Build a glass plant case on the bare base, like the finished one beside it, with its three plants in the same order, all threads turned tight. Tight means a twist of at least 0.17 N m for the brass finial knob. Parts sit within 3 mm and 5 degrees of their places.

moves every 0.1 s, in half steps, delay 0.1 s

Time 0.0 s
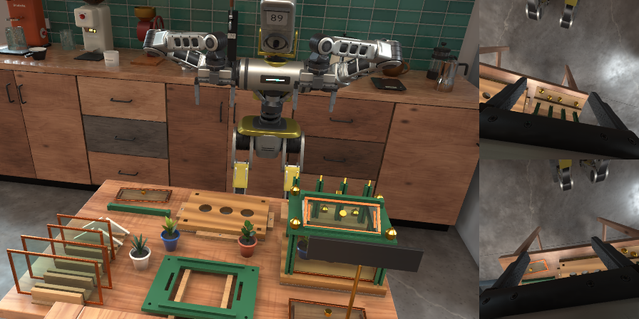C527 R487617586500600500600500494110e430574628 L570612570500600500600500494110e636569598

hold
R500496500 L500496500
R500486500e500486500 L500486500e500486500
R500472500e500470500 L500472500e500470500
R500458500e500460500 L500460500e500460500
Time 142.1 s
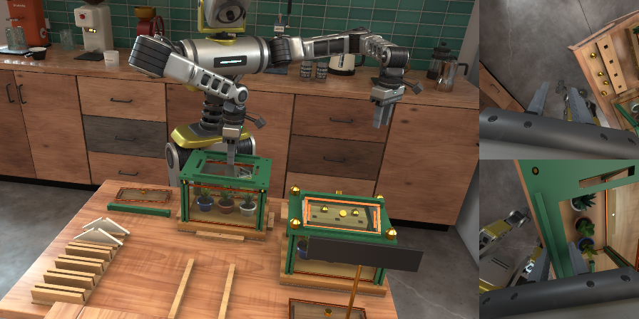C527 R503642526499600499487498401032e453554487 L622615548500600500422500437037e615563619

hold
R501490502
R501482502
R500478500
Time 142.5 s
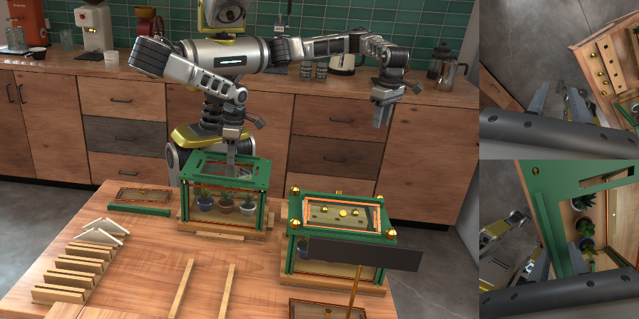C527 R503641526500600500487500401032e452554487 L622615547500600500422500437037e615563619

R500480500
R500488500
hold
hold
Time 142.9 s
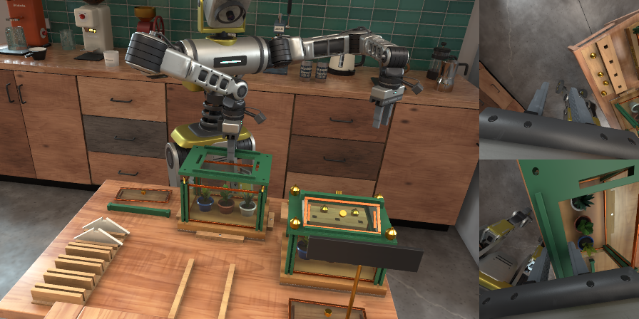C527 R503638526500600500487500401032e451552487 L622615547500600500422500437037e615563619

R499506498499500498500
R499512498501500496500
R500516500
R500516500
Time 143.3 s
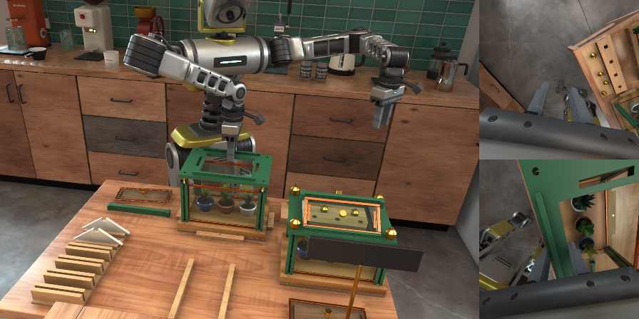C527 R503641526502600500487501401032e450554487 L622615547500600500422500437037e615563619

R500512500
R500508500
R500504500
R500502500
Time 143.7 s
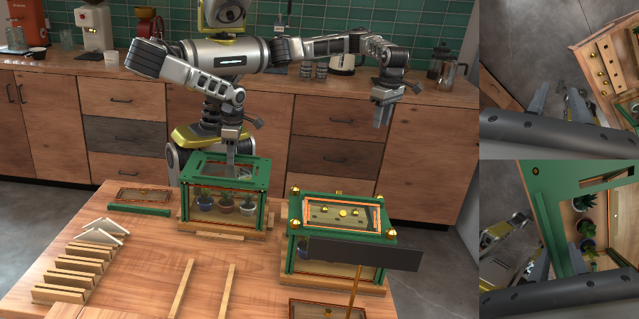C527 R503642526502600500487501401032e451555486 L622615547500600500422500437037e615563619

hold
hold
R500504500499500498500
R500510500
R500512500
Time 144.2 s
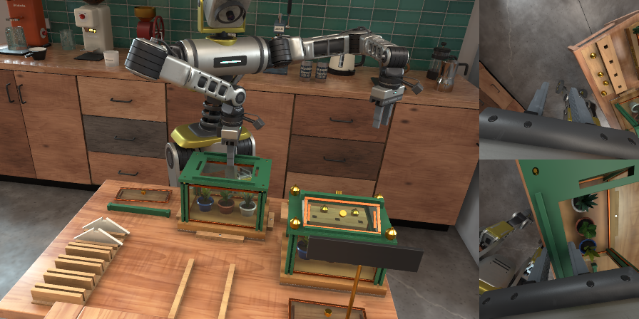C527 R503643526502600500487501401032e451556486 L622615547500600500422500437037e615563619

R500510500500502500500
R500506500
hold
hold
